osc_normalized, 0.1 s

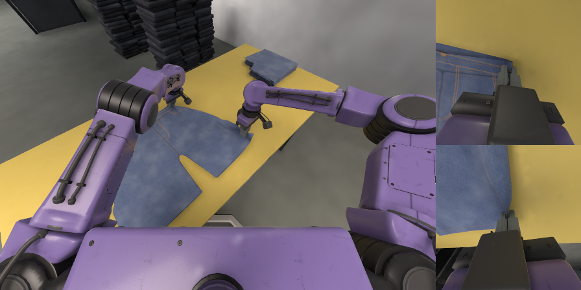R 512 -119 818, -4 3 -100, 72 -69 -5, 6. L 708 244 812, 25 34 -91, 74 -67 -5, 8. Base. Head 0 58. Camera 120 0 1342, 53 0 -85, 0 -100 0

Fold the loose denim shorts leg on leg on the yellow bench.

[-0.016, 0.010, 0.071, 0.000, 0.000, 0.000, 0.84, -0.009, 0.008, 0.039, 0.000, 0.000, 0.000, 0.85, 0.000, 0.000, 0.000, 0.000, 0.000]
